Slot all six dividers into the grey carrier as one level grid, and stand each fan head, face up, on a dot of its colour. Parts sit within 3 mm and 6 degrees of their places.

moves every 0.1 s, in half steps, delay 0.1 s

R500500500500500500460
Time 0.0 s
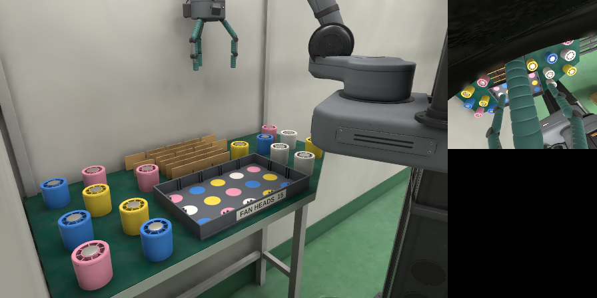C521 R489528491499600501553500585128e542445467

R496508499500500500460
R489518498500500500460
R481532494503498501460
R474544492503496501460
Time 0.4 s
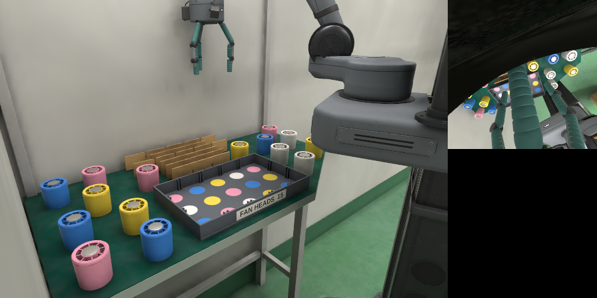C521 R487531490499600501553500585109e541446467

R470552491503496503460
R463558491506496504460
R461562492506494504460
R461564490506494504460
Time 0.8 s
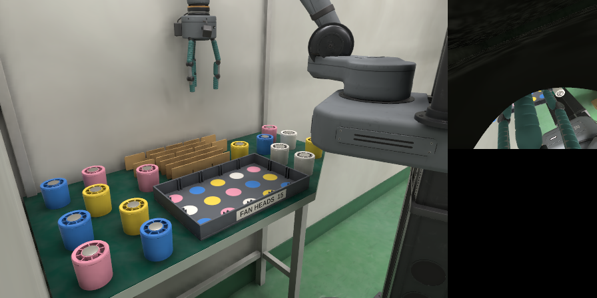C521 R481541489498600503550498586077e535449467

R461566492506494504460
R461566490506494504464
R461566490506494504500
R461566490506492504500
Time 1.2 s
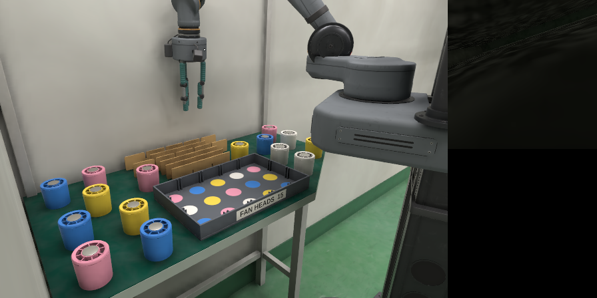C521 R472557486495600508546495589036e525454467

R461564492506494504500
R463562491504494505500
R468560492504494505500
R470554493504496505500
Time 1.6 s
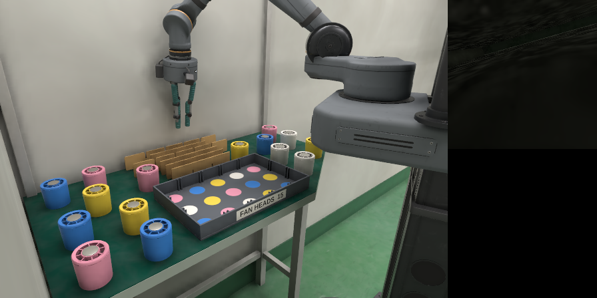C521 R465569485493599510542494590023e515461466

R477544495503496503500
R486534496
R493520498
R498506501501500502500
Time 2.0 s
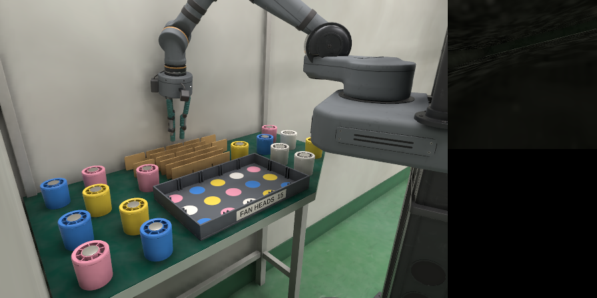C521 R459580483491599512540492591023e509467465

R501500502
hold
hold
R498506501
R495514504503500501500
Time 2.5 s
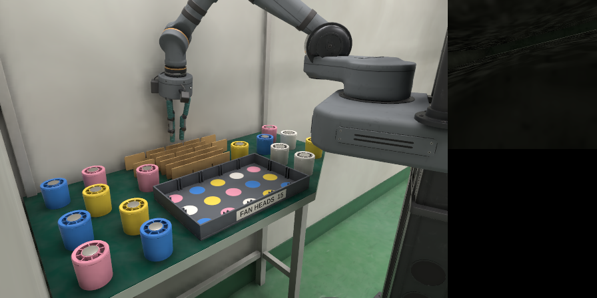C521 R459580484491599512540492591023e509468465

R494520506
R493524504
R495528504
R499532503501500502477
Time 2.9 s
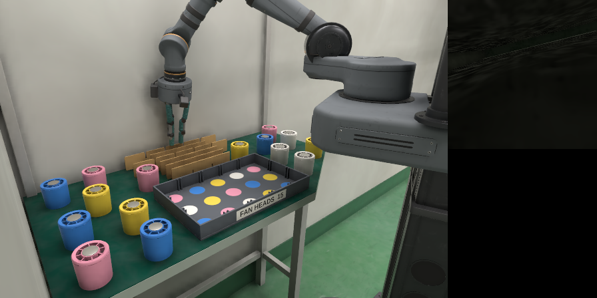C521 R458584485490599513540492591023e507470465

R501526502
hold
R499502498
hold
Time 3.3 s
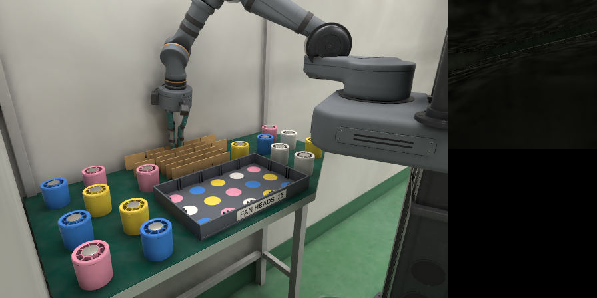C521 R458589485490599514540492591013e505473466

hold
hold
R498502501499500498500
R501502497496500495500
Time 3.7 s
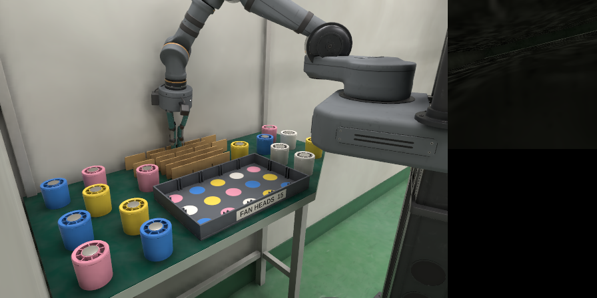C521 R458589484490599513540492591008e505473466

R506502492494500494500
R510502486492500494500
R512488485
R509468489497500497500
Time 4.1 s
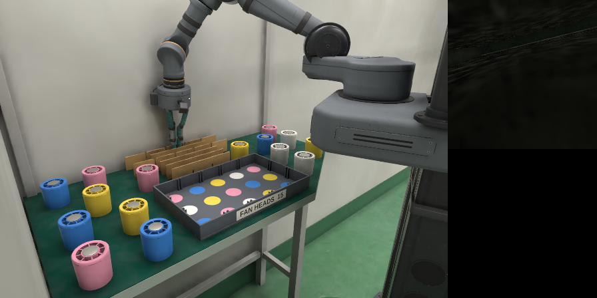C521 R459589484494599508539495592007e504474467

R507450489
R511440484497500499500
R523444469497500499500
R542456448497500497500
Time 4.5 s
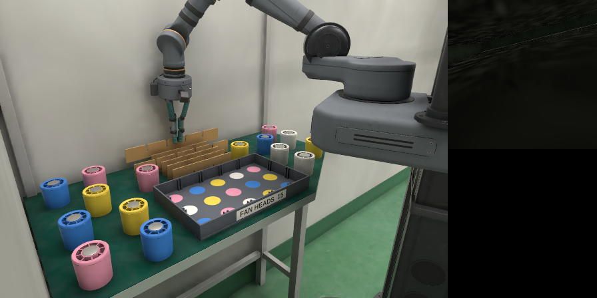C521 R461580481494600507539496592007e508468466

R555472426497500497500e544462466
R564484415496500495500
R571494411496500495500
R571498411496500495500
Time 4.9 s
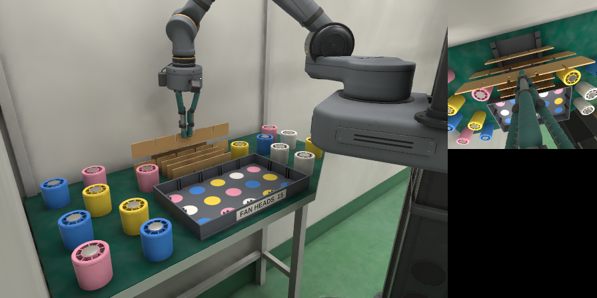C521 R471573467496600505539497592007e517459459

R570500409494500496500
R569502409494500496500
R567504412494500496500
R565508412
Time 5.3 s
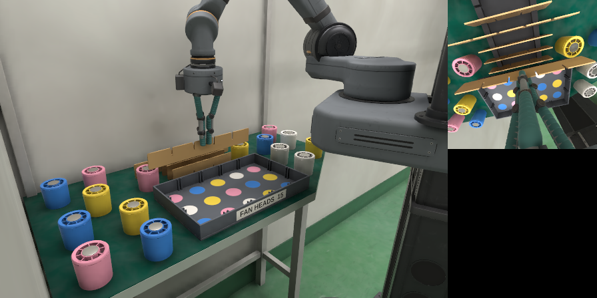C521 R486573447498600502539499592007e524453449

R554512429497500497500
R538516451
R521514474
R507508489
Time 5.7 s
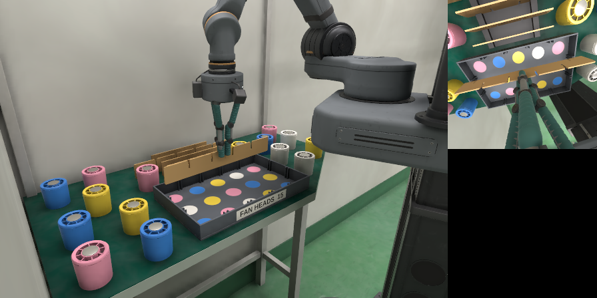C521 R498575432499600501539500592007e528451441

hold
hold
R500502500
R500510500
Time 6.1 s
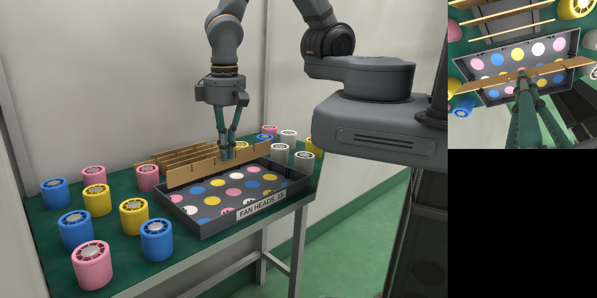C521 R499576431500600500539500592007e527452440

R501520497
R501530497
R499538498
R500540500
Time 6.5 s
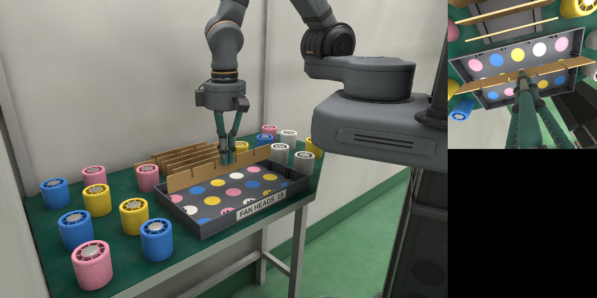C521 R499580430500600500539500592007e524454439

R500538500
R500530500
R500522500
hold
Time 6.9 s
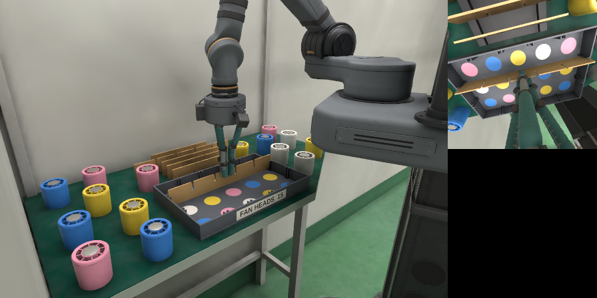C521 R499588430500600500539500592007e519460437

R500502500
hold
hold
R500502500500500500515
hold
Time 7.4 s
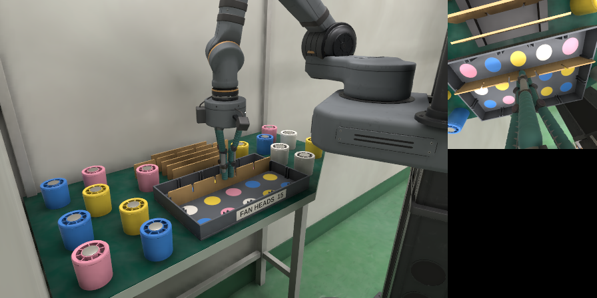C521 R499589430500600500539500592007e518460437

hold
hold
hold
hold
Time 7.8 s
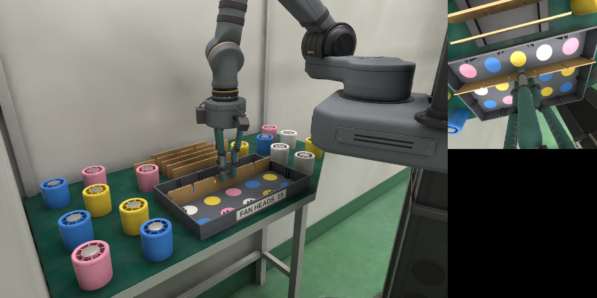C521 R499590430500600500539500592022e518461437

R498490501
R498472501
R499458503
R496452506
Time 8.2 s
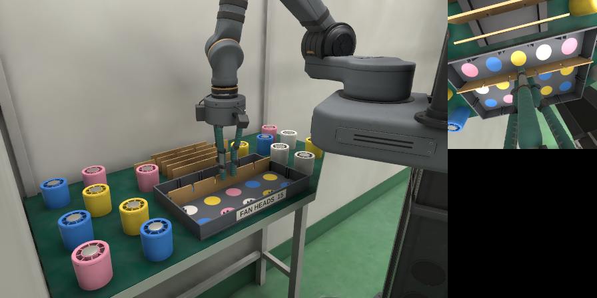C521 R499587430500600500539500592022e520459437

R482460523500500500506
R463472546
R447484569
R439492582
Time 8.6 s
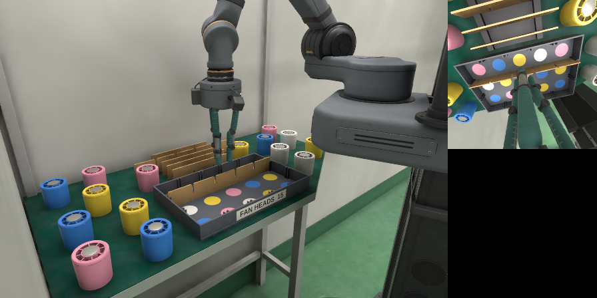C521 R495578435499600500539500592027e524454443

R436498585
R434500586500500500500
R435502583
R437506582
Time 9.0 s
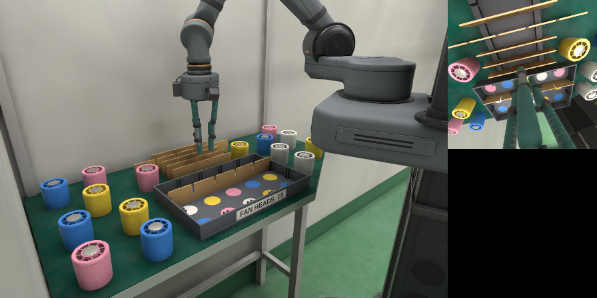C521 R481577453500600499539501592028e518457454

R449510568
R463514546
R479512526
hold
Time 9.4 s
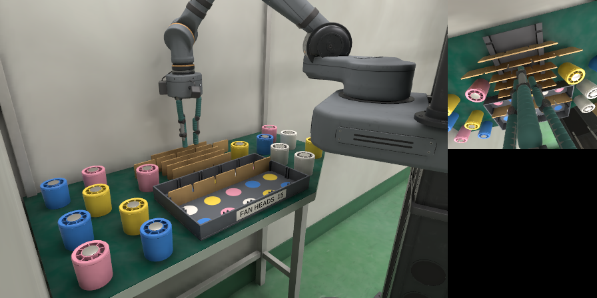C521 R471579468500600499539501592028e511464462

R498500501
hold
hold
R497510503
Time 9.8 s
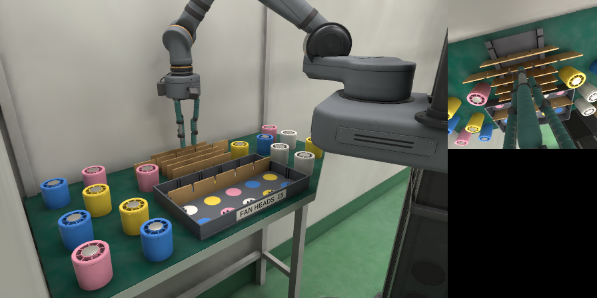C521 R470580469500600500539500592028e510464462

R495520504
R495528504e489524506
R495530504
R499534503
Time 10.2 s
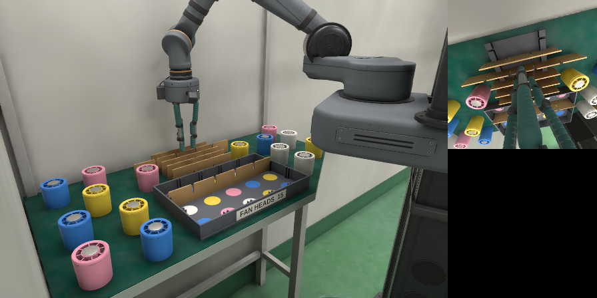C521 R469583470500600500539500592028e509467463

R500534500500500500472
R500524500
R498510501
R500502500
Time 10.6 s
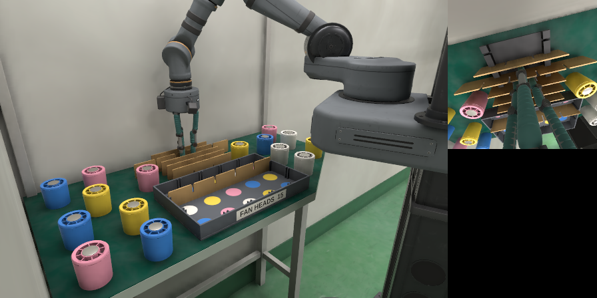C521 R468590470500600500539500592028e506472463

hold
hold
R500496500
R500482500
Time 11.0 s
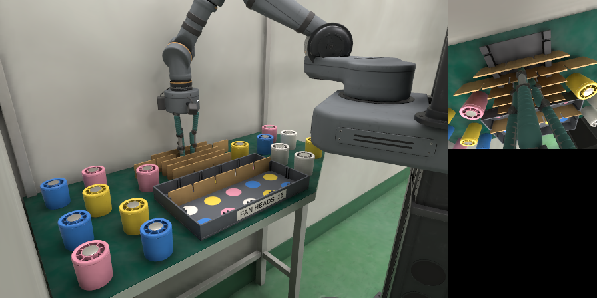C521 R468590470500600500539500592022e506472463

R502462499
R504444494
R510436486
R523442469
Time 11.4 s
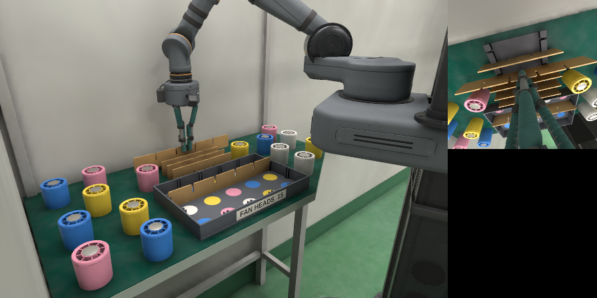C521 R469583470500600500539500592008e509467463

R536454452
R550470435
R558480421
R563490418
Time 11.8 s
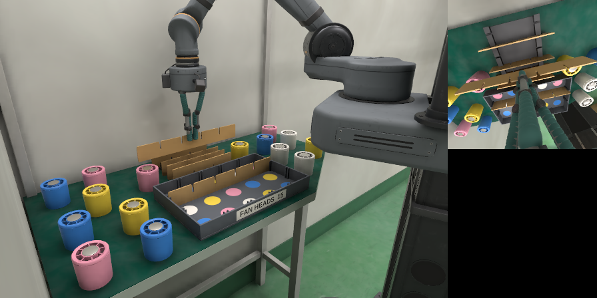C521 R476573460499600500539500592007e518457457

R565496417
R565500417
R564500415
R564502415
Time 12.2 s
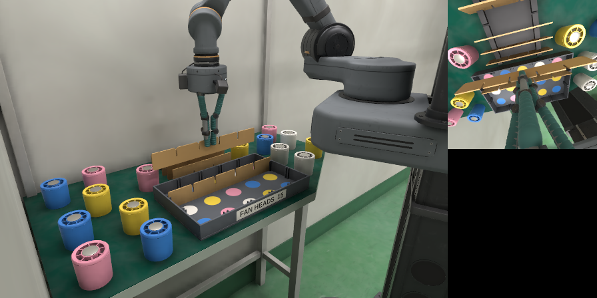C521 R490571442499600500539500592007e526451447

R563504418500500500500e530492456
R560510421
R556516428
R539524447
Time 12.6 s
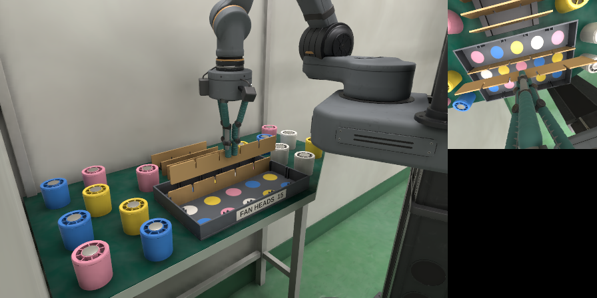C521 R503572424499600501539500592007e532449437

R521526470
R508518487
hold
hold
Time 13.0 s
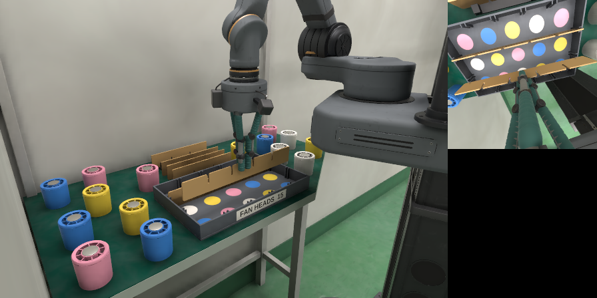C521 R509577416499600500539500592007e531451431

hold
R499510498
R499522498
R499532498
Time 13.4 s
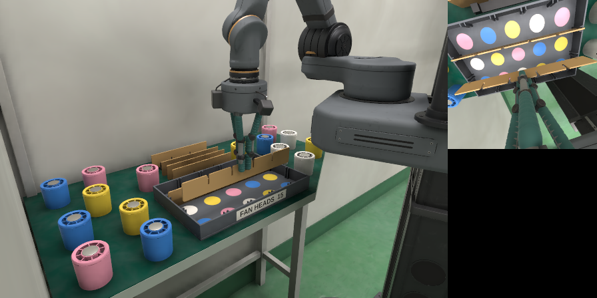C521 R509578416499600500539500592007e531451430

R497536499
R500536500
R500534500
R500528500
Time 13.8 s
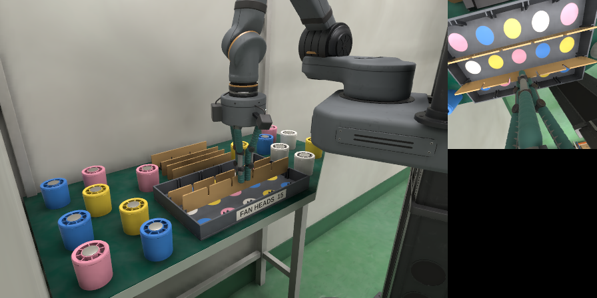C521 R509585416500600500539500592007e526456427

R500520500
R500510500
hold
hold
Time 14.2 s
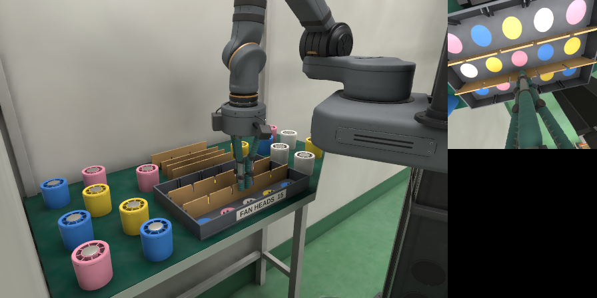C521 R509590416499600500539500592007e523460425

R500502500500500500515
hold
hold
hold
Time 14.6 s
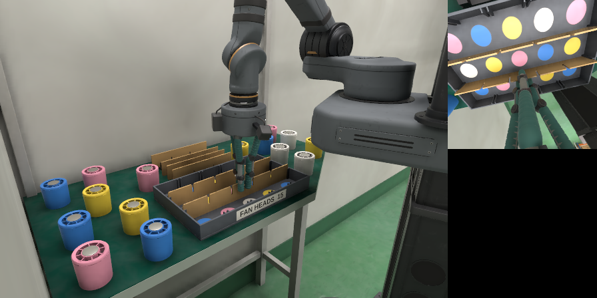C521 R509590416499600500539500592014e523460425

hold
hold
R500490500
R500474500
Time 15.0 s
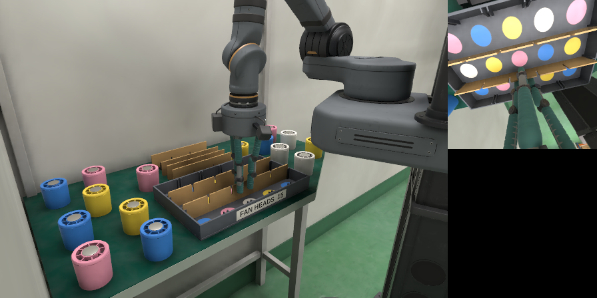C521 R509590416499600500539500592022e523460425

R501460502
R499452503
R488454515500500500506
R472466537
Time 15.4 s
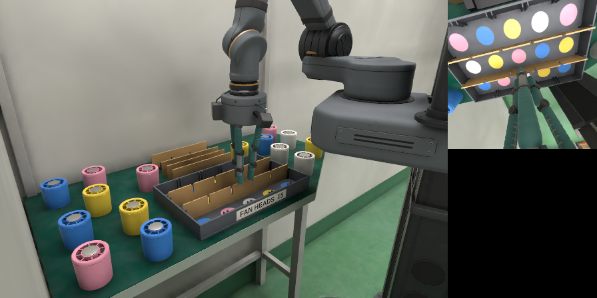C521 R509582416499600500539500592022e527454428

R456480557
R446490571
R442496579
R441500581
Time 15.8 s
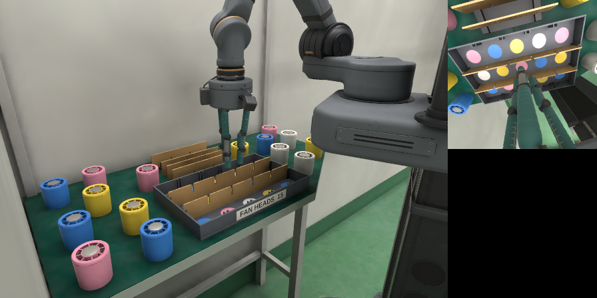C521 R500577427499600500539501592028e527452438

R442504579502500499500
R443506576
R453510562
R468514542
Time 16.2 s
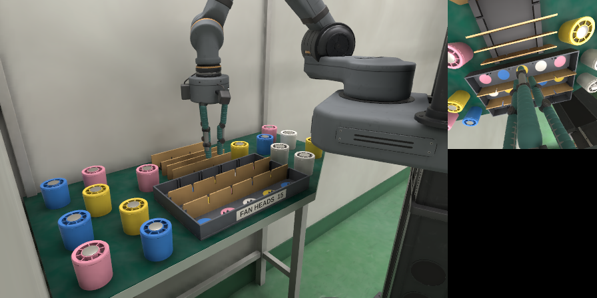C521 R488577444500600500539500592028e521455448

R482512523501500502500
hold
hold
hold
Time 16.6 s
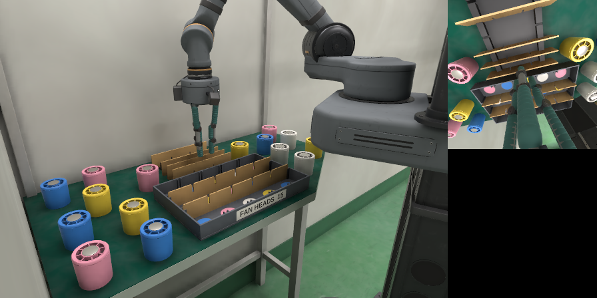C521 R483580451500600500539500592028e517458452

R500500500
R500502500
R500512500
R500522500
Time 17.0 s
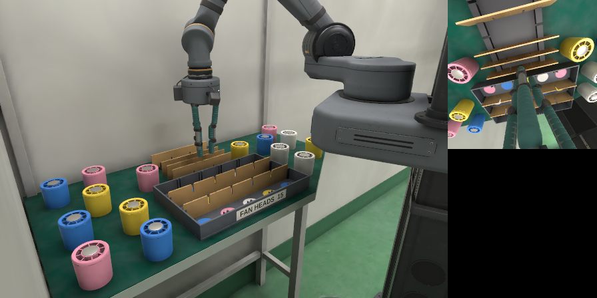C521 R483580450500600500539500592028e517458452

R499534498
R499538498
R500534500
R501526502500502500472
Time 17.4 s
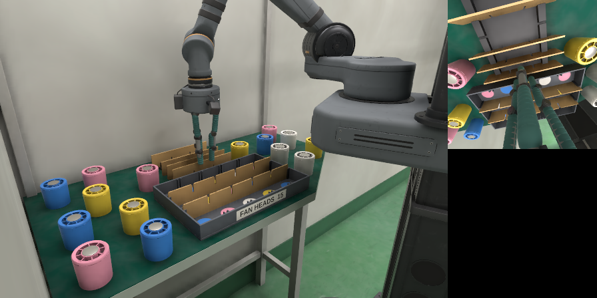C521 R483586450500600500539500592028e513462451

R500516500
R500506500500500500500
hold
R500500500
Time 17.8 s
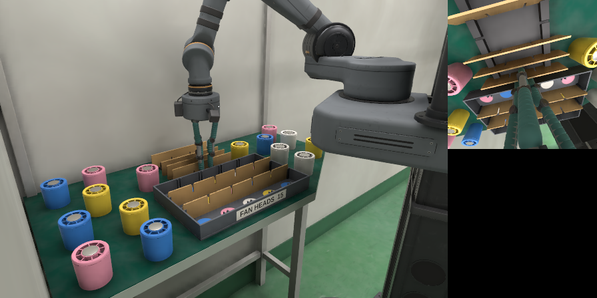C521 R483590450500600500540500592020e511465451

hold
R500496500
R500480500
R500464500
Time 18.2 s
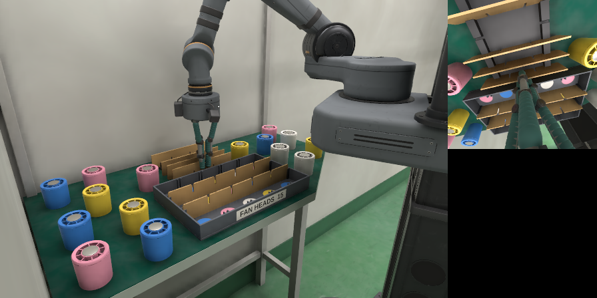C521 R483590450500600500539500592008e511464451

R502454499500504500500
R503454497500510500500
R506462494500520500500
R511472490499528498500
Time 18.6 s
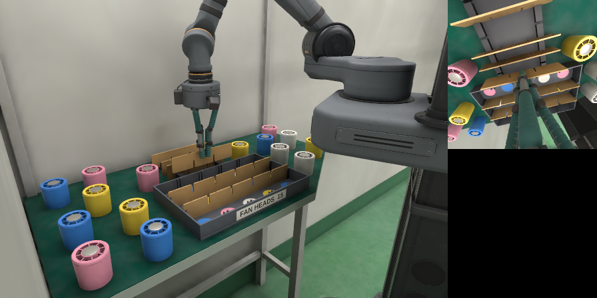C521 R484581450500600500543500591007e517458451

R514480487499534498500
R516484486500536500500
R518486485500536500500
R520488483500536500500e521490493
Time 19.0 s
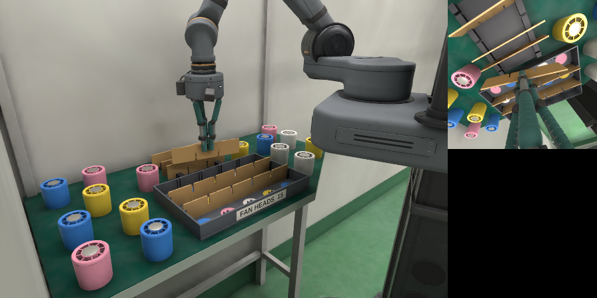C521 R487576448500600500563500578007e521454450

R521492482500536500500e521494493
R521494482499536498500
R521496482499536498500
R521498482500538500500
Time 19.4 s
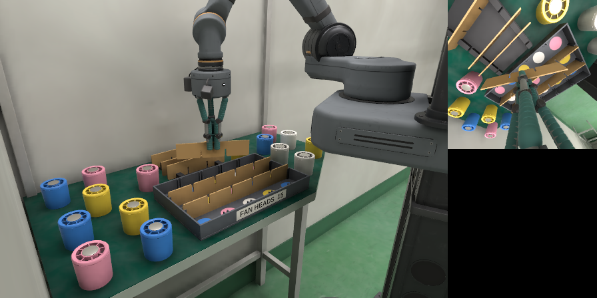C521 R491574444500600500581500558007e525452448

R521498482500538500500
R521498482500536500500
R521500482499536498500
R521500480499536498500
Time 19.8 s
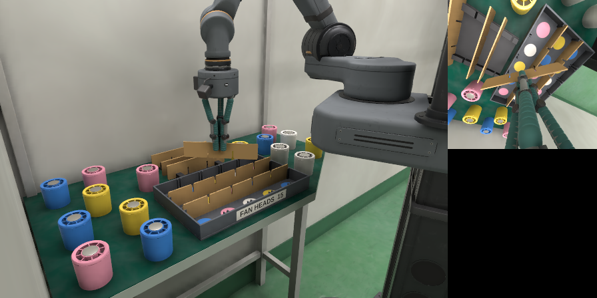C521 R496573440500600500594500534007e528451446

R521500480500536500500
R523500482500536500500
R521500482500538500500
R521502482500538500500
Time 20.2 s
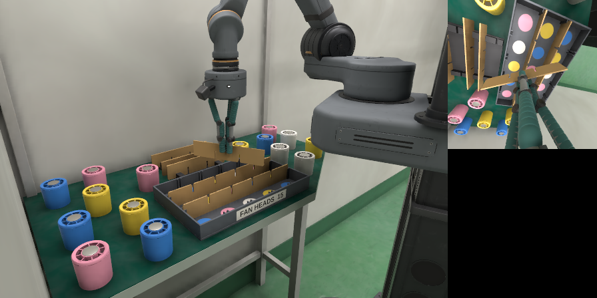C521 R500574436500600500600500507007e530450444

R521502482500536500500
R523502482499536498500e515502495
R521504482499536498500e518504496
R521506482500532500500
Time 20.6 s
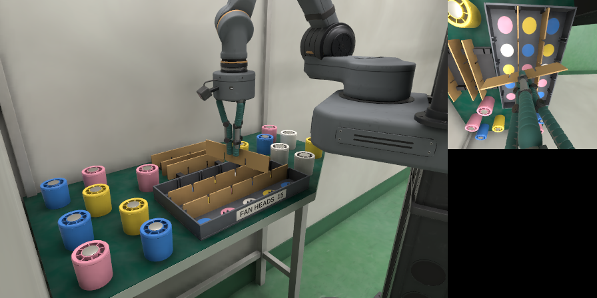C521 R505574432500600500598500480007e532449442

R520510485500524500500
R514512487500516500500
R510510492
hold
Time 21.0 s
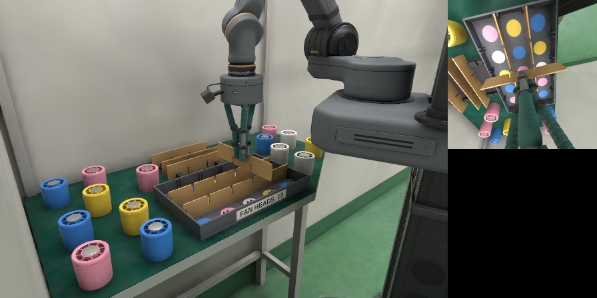C521 R509576428500600500592500462007e534450440

hold
hold
R498514501
R498528501
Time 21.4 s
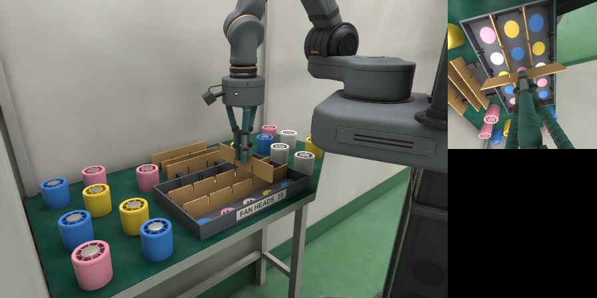C521 R510576428500600500592500461007e534450439

R498536501
R500538500e482528489
R500538500
R500536500
